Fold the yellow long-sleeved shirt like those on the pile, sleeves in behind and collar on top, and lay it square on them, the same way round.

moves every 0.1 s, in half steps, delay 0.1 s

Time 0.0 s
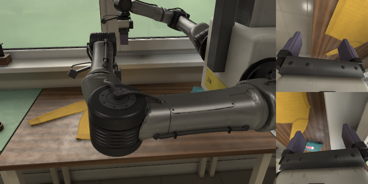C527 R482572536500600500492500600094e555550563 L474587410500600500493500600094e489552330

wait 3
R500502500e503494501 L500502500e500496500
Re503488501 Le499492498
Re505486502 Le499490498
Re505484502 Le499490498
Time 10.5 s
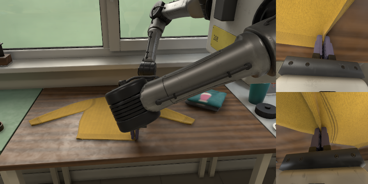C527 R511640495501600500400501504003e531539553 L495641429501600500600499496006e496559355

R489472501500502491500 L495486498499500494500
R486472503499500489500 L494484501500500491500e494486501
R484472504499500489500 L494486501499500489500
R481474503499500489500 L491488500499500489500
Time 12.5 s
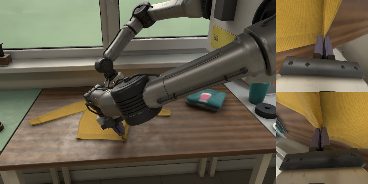C527 R481631497552586498415552504003e507539536 L482636428551586498586449497004e498562367

R480520501500500491500 L494506501500500491500
R482520500501500493500 L494506501500500491500
R487520500501500493500e483514475 L494506501498500492500
R492512502e487506484 L497504499500500496500
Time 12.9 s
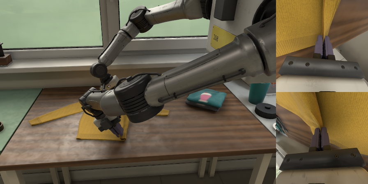C527 R477635497557582498418557504003e503543530 L481637429557582498582443497004e500563372

hold
hold
hold
hold
R500500500500500500529 L500500500500500500520
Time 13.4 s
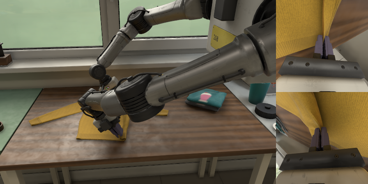C527 R477636497557582498418557504003e503543529 L481637429557582498582443497004e500564372

hold
hold
hold
hold
hold
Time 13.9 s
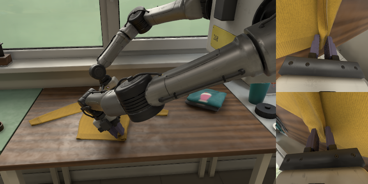C527 R477636497557582498418557504024e503543529 L481637429557582498582443497021e500564371

hold
hold
L498498501
R491490500 L492490502
R480478501 L483478502
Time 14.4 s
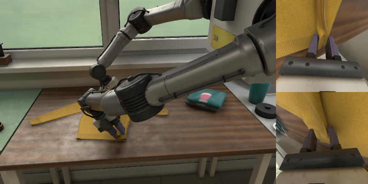C527 R477636497557582498418557504032e503543529 L481637429557582498582443497024e500564372

R474468502 L477472503
R478468500 L476470501
R488472499500500504500 L482470500500500504500
R499474498500500509500 L487470496500500509500e480472479
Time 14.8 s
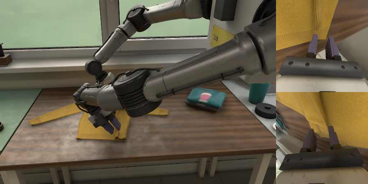C527 R472630497557582498418557504032e502541529 L476631429557582498582443497024e499561373

R513476496501500515500 L490472489500500513500
R524476490501500520500 L489470483501500515500
R537476484499500521500 L493472477500500518500
R546476479500500522500 L492472470501500520500
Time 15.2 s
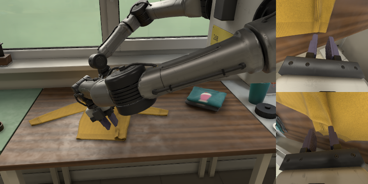C527 R477624495545589498411545504032e508535537 L474624426546589498589454497024e494554362

R555478477500500522500e537472538 L494472465501500520500
R561482474502500521500 L494474461501500520500
R563486473501500524500 L495476458501500520500
R563490473501500524500 L492478457501500520500
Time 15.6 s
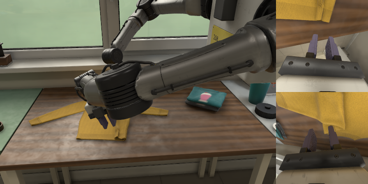C527 R489620490528596499404528504032e516530545 L472618418532595499595468496024e491547349

R559496475501500520500 L493480459502500517500
R555500477500500513500 L491480460501500515500
R551504477501500511500 L493482459500500513500e499472453
R552508479500500509500 L493484459500500513500
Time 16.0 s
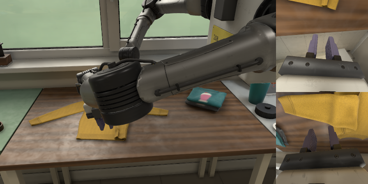C527 R501619485516599500401516504032e522531549 L471614409521598499598479496024e491542338

R552510479500500509500 L493486459500500513500
R552512479500500509500 L495486458501500511500
R547516479500500509500 L495486458501500511500
R546518479500500509500 L493488459501500511500
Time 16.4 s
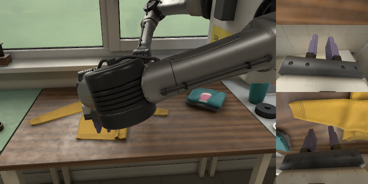C527 R510621481510599500401510504032e523533550 L470612401513599499599487496024e491539331

R544520480500500509500 L494490461501500511500
R543520483501500506500e494522492 L495492462500500509500
R538520483501500506500 L497494463500500509500
R535522485501500506500 L496496466499500507500
